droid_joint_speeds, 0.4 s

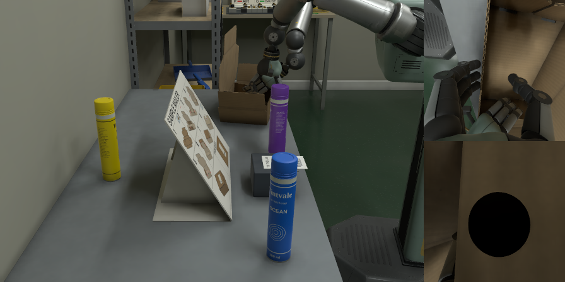R joints 99 29 -122 118 -59 -57 83, 604 -144 42, 79 -4 -62, 2 100 -4, 0, tips 0 -9 144, 23 8 147, 0 6 147, -23 5 146. L joints 115 5 -121 98 -59 16 5, 523 -3 75, 10 0 -99, 99 6 10, 50, tips 0 35 145, 23 -33 146, 0 -33 146, -23 -33 147. Torso joints 653. Base. Camera 378 1672 624, 19 -89 -40, -98 -20 -1

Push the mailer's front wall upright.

[0.01, 0.00, 0.02, 0.01, -0.03, 0.01, 0.02, 1.00, 0.000, 0.029, -0.022, 0.000, -0.016, -0.010, 0.000, -0.014, -0.010, 0.000, -0.016, -0.010, 0.14, 0.07, 0.11, 0.07, -0.10, 0.13, 0.04, 0.60, 0.000, 0.000, 0.000, 0.000, 0.000, 0.000, 0.000, 0.000, 0.000, 0.000, 0.000, 0.000, 0.000, 0.000, 0.000, 0.000]
